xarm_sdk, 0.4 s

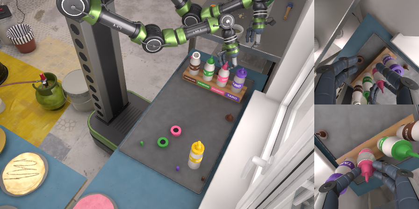R 588 219 186, -1 2 -100, -94 35 1, 23, tips 0 -20 144, 12 21 146, -12 21 147. L 643 360 261, 0 0 -100, 64 -76 0, 38, tips 0 28 145, 12 -27 147, -12 -27 147. Base. Camera 885 -777 1137, -36 49 -79, 81 59 -1
right.set_servo_cartesian([588.3, 219.0, 186.0, 179.3, 1.0, -110.5])
right.set_gripper_position(158)
right.move_thumb(0.0, -19.7, 144.5)
right.move_index(11.5, 20.7, 146.2)
right.move_middle(-11.5, 21.1, 146.8)
left.set_servo_cartesian([643.0, 360.1, 260.6, 180.0, 0.2, 40.2])
left.set_gripper_position(257)
left.move_thumb(0.0, 28.3, 145.5)
left.move_index(11.5, -27.1, 146.7)
left.move_middle(-11.5, -26.8, 146.8)
base.move(0.0, 0.0, 0.0)

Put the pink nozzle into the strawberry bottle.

right.set_servo_cartesian([589.0, 218.8, 186.3, 179.3, 0.8, -110.5])
right.set_gripper_position(254)
right.move_thumb(0.0, -28.7, 145.5)
right.move_index(11.5, 27.7, 146.2)
right.move_middle(-11.5, 27.1, 146.8)
left.set_servo_cartesian([642.8, 360.1, 260.6, 180.0, 0.2, 40.2])
left.set_gripper_position(254)
left.move_thumb(0.0, 28.4, 145.3)
left.move_index(11.5, -27.7, 146.7)
left.move_middle(-11.5, -26.6, 146.8)
